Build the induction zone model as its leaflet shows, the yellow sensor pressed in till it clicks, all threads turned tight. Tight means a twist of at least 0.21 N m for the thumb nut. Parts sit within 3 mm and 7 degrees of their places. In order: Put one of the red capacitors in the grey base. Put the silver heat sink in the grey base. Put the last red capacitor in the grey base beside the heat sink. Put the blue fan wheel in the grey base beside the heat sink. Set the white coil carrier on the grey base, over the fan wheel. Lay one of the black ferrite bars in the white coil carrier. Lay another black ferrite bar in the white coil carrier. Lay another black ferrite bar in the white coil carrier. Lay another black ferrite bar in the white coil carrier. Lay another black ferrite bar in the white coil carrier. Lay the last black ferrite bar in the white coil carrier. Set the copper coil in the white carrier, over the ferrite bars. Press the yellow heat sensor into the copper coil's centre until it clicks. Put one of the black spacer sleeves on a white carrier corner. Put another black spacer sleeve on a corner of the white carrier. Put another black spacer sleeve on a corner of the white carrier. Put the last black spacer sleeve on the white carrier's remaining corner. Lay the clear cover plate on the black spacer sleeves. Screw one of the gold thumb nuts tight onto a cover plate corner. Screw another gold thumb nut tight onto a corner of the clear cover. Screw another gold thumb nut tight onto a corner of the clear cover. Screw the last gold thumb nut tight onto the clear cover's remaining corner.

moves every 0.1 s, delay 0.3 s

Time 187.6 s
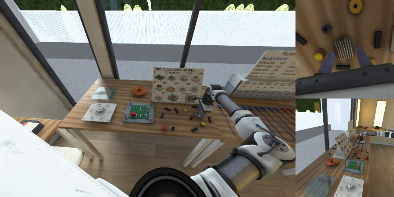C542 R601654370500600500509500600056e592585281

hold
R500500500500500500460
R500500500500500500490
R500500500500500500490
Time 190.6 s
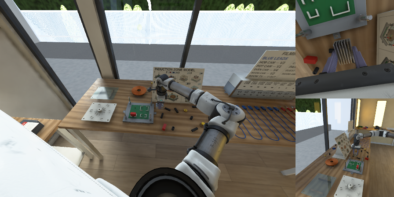C542 R518642383501600500507500600039e570578312

R462514506
R479520503
R493518501
R500511501
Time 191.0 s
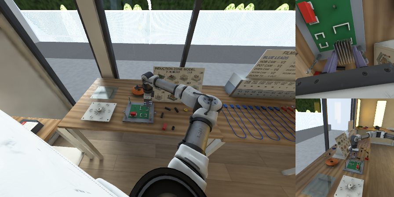C542 R497643386501600500507500600039e558579322

hold
hold
hold
R501501499500499500500
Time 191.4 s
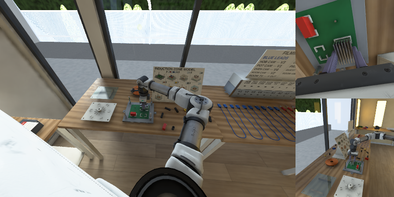C542 R494649387500600500507500600039e556582323

R502503499
R502504500
R501504500
R500504500
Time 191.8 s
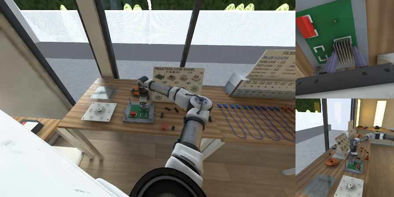C542 R494649387500600500506500600039e556582323

R500504500
R500503500
R500502500
R500502500
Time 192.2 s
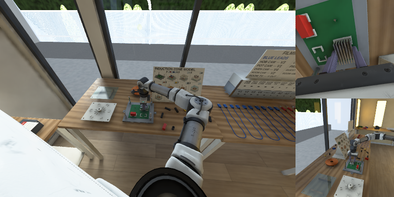C542 R494651387500600500506500600039e556583323

R500503500
R500503500
R500500500
hold
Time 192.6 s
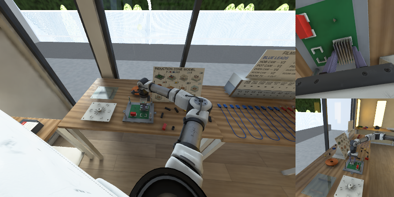C542 R494652387500600500506500600039e556584323

hold
hold
hold
hold
R500500500500500500510
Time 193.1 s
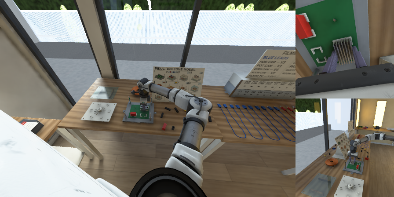C542 R494652387500600500506500600039e556583323

hold
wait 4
R500498500
R500490500
R502481497500498500489
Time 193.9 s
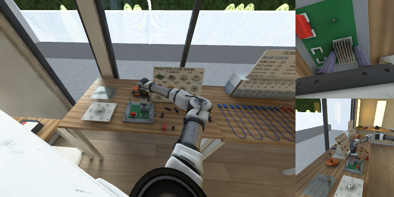C542 R494652387500600500506500600049e556583323

R509473489500491500500
R518473479500483500500
R527484469500474500500
R534498461499468500500
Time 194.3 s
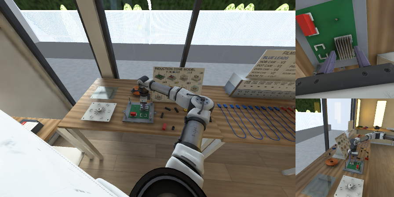C542 R496645385500600500501500600049e559580321

R536504458499465500500
R536505457499465500500
R536504457499465500500
R536504458499465500500
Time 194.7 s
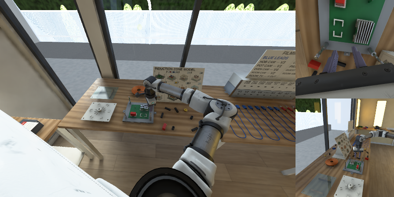C542 R509642370500600501458499591038e575577308

R534505461499467500500
R530505466499471500500
R522503474499479500500e515503469
R514502483499487500500
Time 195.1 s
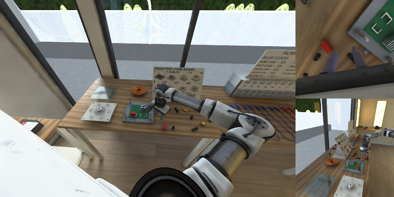C542 R524643352500600501419500559038e588577289

R506501492499493500500
hold
hold
R500506501500502500500
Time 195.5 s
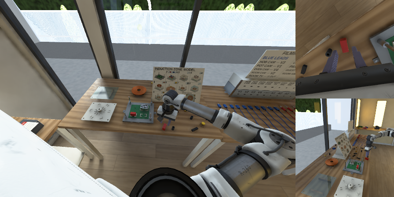C542 R531644344500600500408500539038e593578280

R501513502
R501520502500502500500
R500523501
R500521500
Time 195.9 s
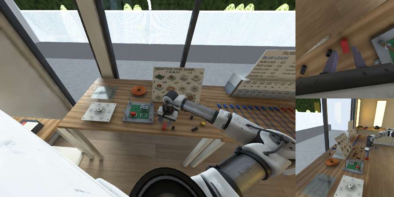C542 R531647345500600500408500540038e593579280

R500515500500500500462
R500509500
hold
hold
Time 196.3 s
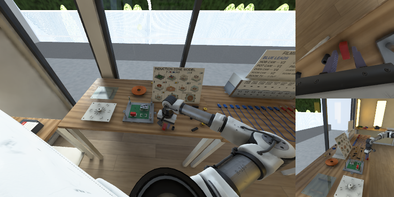C542 R531656345500600500409500541038e593583281

hold
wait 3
R500492500
R499482501500501500500
R494471504500506500500
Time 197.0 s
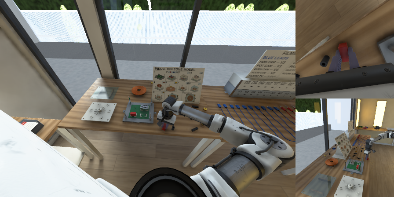C542 R531656345500600500409500541019e593583281

R486464508500511500500
R476463515500519500500
R468466520500527500500
R463468523500531500500
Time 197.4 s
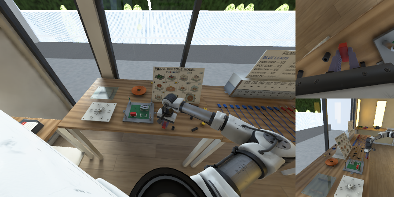C542 R529647346500600500411500546019e591578283

R462471524500532500500
R461479525500534500500e472490537
R461490525500536500500
R463510523500536500500
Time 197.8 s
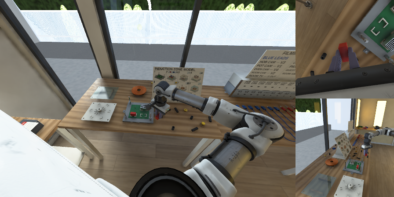C542 R515633354500600500436500577019e582570298

R468528520501534499500
R476539515501526500500
R484540510501518500500
R492533505501510500500
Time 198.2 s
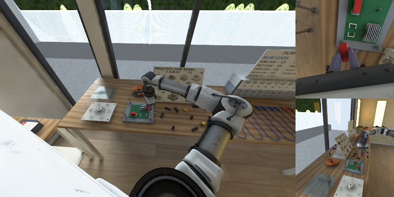C542 R499632364500600499483501599019e569570312

R497523502
R500512500
hold
hold
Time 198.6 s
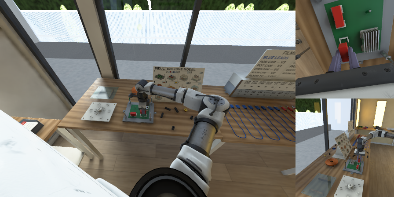C542 R493647368500600500507500600019e565577317

hold
R500501500
R500503501
R500505501
R500505501
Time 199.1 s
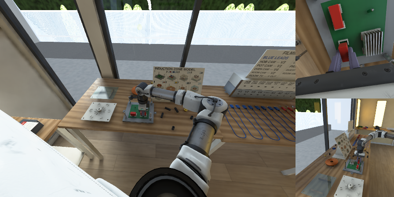C542 R493649368500600500506500600019e565577316

R500504500
R500504500
R500504500
R500503500
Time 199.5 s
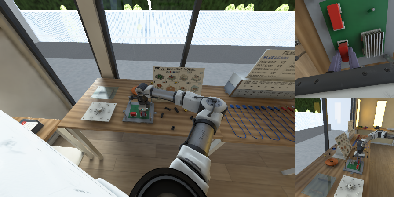C542 R493650369500600500506500600019e565578317

R500500500
hold
hold
hold
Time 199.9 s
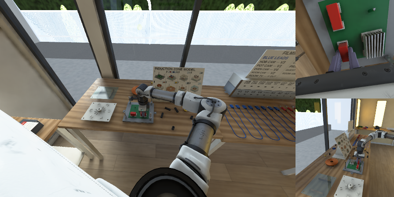C542 R493651369500600501506499600019e565579317

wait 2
R500500499
R499501499
R500501499
hold
R501500500500501500500
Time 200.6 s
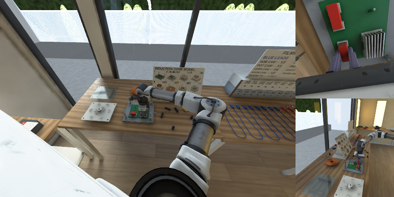C542 R493651368500600500506500600019e565578317

R501500501
R500500502
R499500501
hold
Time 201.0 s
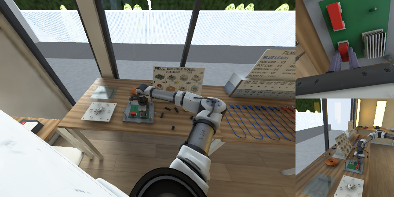C542 R493651368500600500507500600019e565579317

R499500500
R499501499
R500504500
R500505500
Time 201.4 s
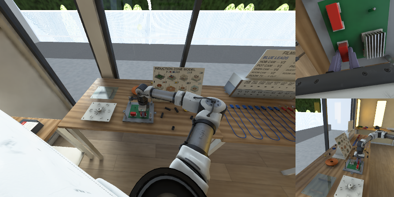C542 R493651369500600500507500600019e565579317

R500504500
hold
hold
R500500500
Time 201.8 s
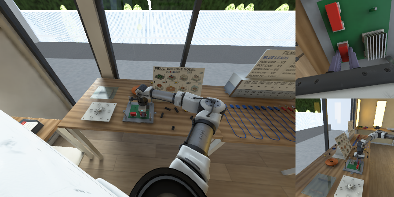C542 R493653368500600500507500600019e565579317

hold
hold
hold
R500500500500500500510
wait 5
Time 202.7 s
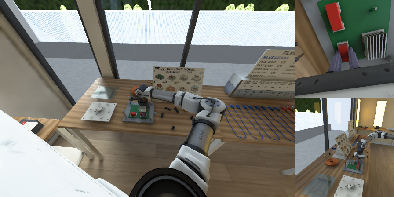C542 R493653368500600500507500600029e565579317

R500498500
R500492500
R500482500
R501469500500499500500
R502457500500498500500
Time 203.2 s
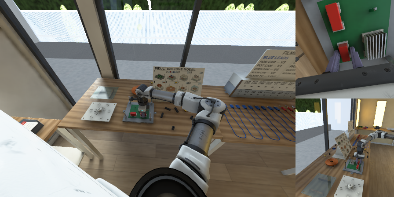C542 R493651368500600500507500600029e565578317

R505451498500495500500
R510449497500491500507
R516449495499485500500
R521451493499480500500
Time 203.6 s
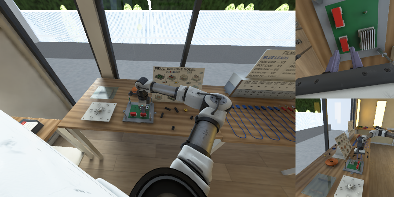C542 R494634368500600501503499600029e566570315

R525455492500475500500
R529457491500471500500
R532458489499469500500
R533459489499468500500
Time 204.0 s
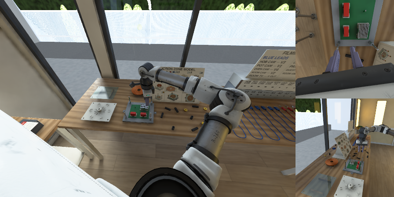C542 R503613365500600501475499597036e572561308

R534460490499468500500
R534460490499468500500e511480475
R533460489500468500500e509480476
R532460489500468500500e508484478
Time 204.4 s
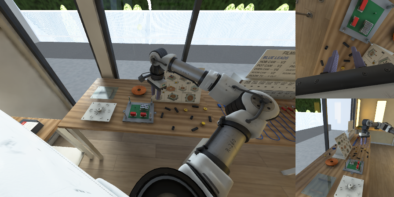C542 R517595361500600500434500575036e579556299

R531463490499470500500e505481479
R527467492499474500500e503483482
R519475494500481500500
R512485496500488500500
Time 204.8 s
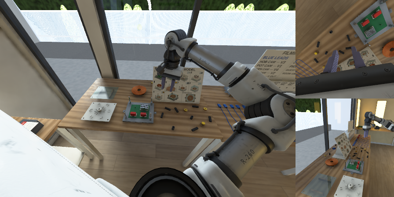C542 R531579356499600500407499537036e582548288

R506494498500494499500
hold
hold
hold
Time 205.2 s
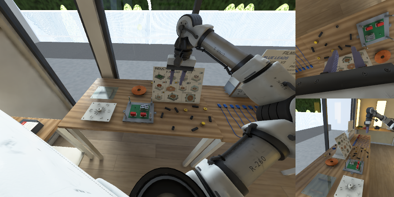C542 R537571354500600500402500518036e583546285

B503500500
B511501502
B521503503
B530504504
B539505506
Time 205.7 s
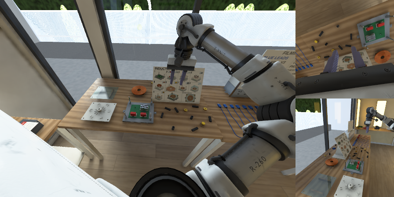C542 R537571354500600500402500518036e583546287

B547506507
B555507508
R500501502 B560507509
B564508510
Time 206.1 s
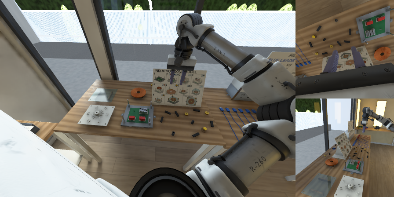C542 R537571354500600500402500518036e584546288

B567509510
B569509510
B569508510
B567508510
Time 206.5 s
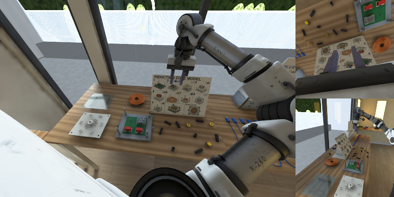C542 R537571354500600500402500518036e584546289

B564508509
B560508509
B555507508
B549506507
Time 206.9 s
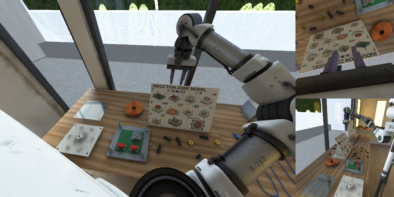C542 R537571354500600500402500518036e583546285

B541505506
B532504505
B523503503
B513502502
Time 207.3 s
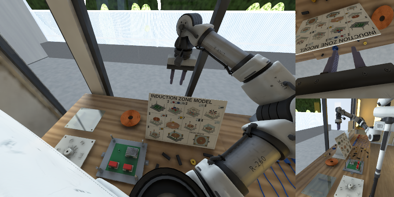C542 R537571354500600500402500518036e583546287

hold
hold
hold
hold
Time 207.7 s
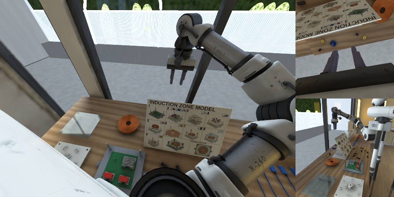C542 R537571354500600500402500518036e583546285

hold
hold
R500504502499502501500
R502514507498505502500e500502501
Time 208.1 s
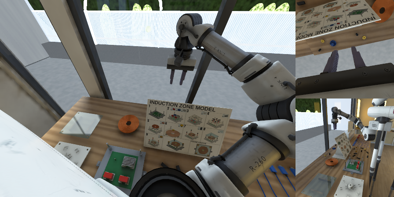C542 R537571354500600500402500518036e583546285

R504526513497509504500e500502501
R507536517496514505500e501504502
R510545520496518505500e501506504
R515555521495522505500e502507502
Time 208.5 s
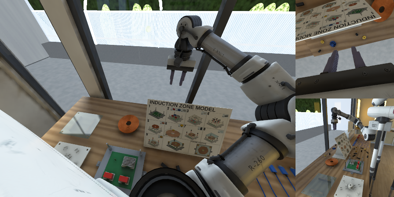C542 R537575356498600498403498523036e583546286

R520562520495525505500e502508502
R526566517495527504500e503509501
R532567514496527503500e503508501
R537565509496527501500e503508500
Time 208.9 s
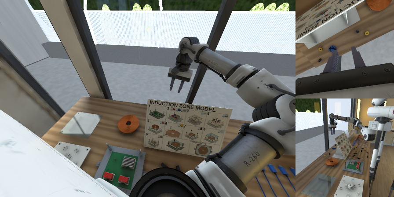C542 R542596365489599492413494550036e584550287

R539561504497526499500e502506500
R538554501498524498500e502505499
R535544498499520498500e502504499
R529534496499515498500e502504499
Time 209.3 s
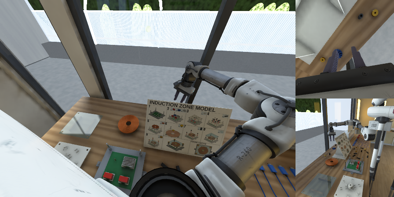C542 R556624370482598491440496580036e584553288

R520522497500510498500e501501499
R510511499500505498500e501501498
Re500500499
hold
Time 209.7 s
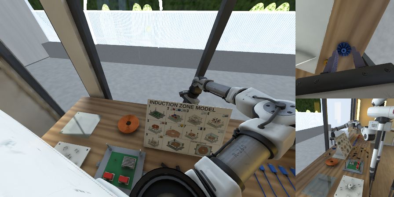C542 R570642369483598493463500593036e585555288

R500500500500500500500
hold
R500502500
R500506499
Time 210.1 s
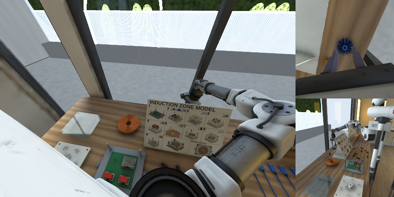C542 R571644369484598494466500594036e585555288

R500512499
R501518499
R500519500
R500516500
R500511500501500500464
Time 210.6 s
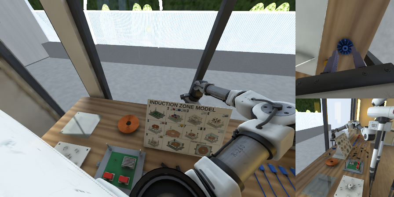C542 R571647369484598494466500594036e586558289

R500505500
R500501500
hold
hold
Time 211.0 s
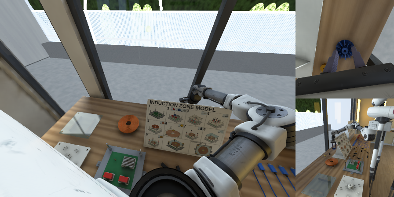C542 R571653369483598494466499594036e586561289

hold
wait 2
R499493500
R494486501499501500500
R480485503499502500500
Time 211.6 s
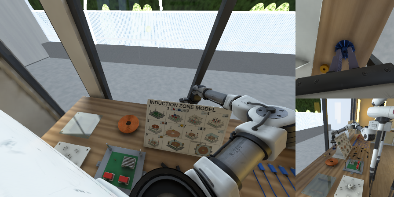C542 R571653369483598495466499594017e586561289

R464489505499503500500
R453491507500503500500
R449490508500503500500e485484515
R447490508500503500500e487491515
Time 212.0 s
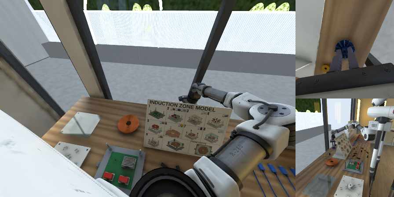C542 R565648370483598494468500595017e584557291

R447489508500504500500e490500515
R448490507500504500500
R448490507500504500500
R447489508500504500500
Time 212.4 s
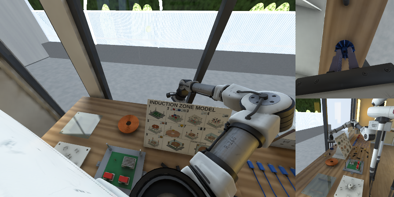C542 R541644373484599495473500596017e579554297

R447490508500504500500e483503520
R448490507500503500500e483506520
R448491505500503501500
R447491500500504501500
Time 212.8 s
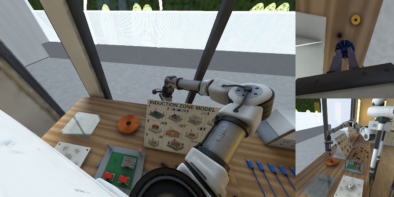C542 R521640376484599496478500598017e571552306

R447493494500504500500e482502516
R449495487500504500500e484503514
R451497482500504500500e483497512
R453498476501504500500e486499510
